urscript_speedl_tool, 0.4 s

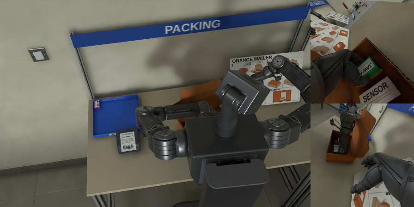R 466 1132 1033, -5 98 -21, -97 0 24, 70, tips 12 -2 105, 18 80 105, 3 81 106, -10 81 103, -23 80 90. L 277 1285 918, 0 100 0, -94 0 -35, 35, tips 13 -16 104, 18 -63 105, 3 -63 105, -10 -63 102, -23 -62 92. Base. Camera 1327, -4 76 65, 100 5 0

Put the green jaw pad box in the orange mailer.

speedl(in_tool([0.000, 0.000, 0.000, 0.00, 0.00, 0.00]), a=5) # right
rq_move(34) # right
set_thumb([0.000, 0.000, 0.000]) # right
set_index([0.000, 0.000, 0.000]) # right
set_middle([0.000, 0.000, 0.000]) # right
set_ring([0.000, 0.000, 0.000]) # right
set_little([0.000, 0.000, 0.000]) # right
speedl(in_tool([-0.001, 0.001, -0.003, 0.00, 0.00, 0.00]), a=5) # left
rq_move(127) # left
set_thumb([-0.001, 0.044, 0.008]) # left
set_index([0.000, -0.028, 0.004]) # left
set_middle([-0.001, -0.016, 0.003]) # left
set_ring([0.001, -0.010, 0.001]) # left
set_little([0.000, -0.010, 0.000]) # left
set_base([0.000, 0.000, 0.000])
